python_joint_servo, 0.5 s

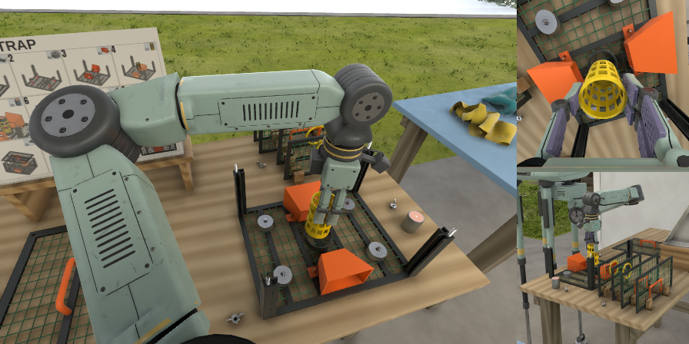R joints -15 110 76 122 66 92 11, 472 -293 140, 0 1 -100, -86 51 0, 53. Torso joints 616. Base. Head -24 44. Camera 231 -34 550, 66 -29 -69, -41 -91 0
arm.servo_j([-0.264, 1.913, 1.320, 2.121, 1.148, 1.604, 0.195])
arm.gripper.move(0.053)
torso.move(0.616)
base.move(0.000, 0.000, 0.000)
head.move(-0.420, 0.766)

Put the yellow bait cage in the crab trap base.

arm.servo_j([-0.245, 1.899, 1.353, 2.131, 1.179, 1.573, 0.178])
arm.gripper.move(0.040)
head.move(-0.422, 0.766)
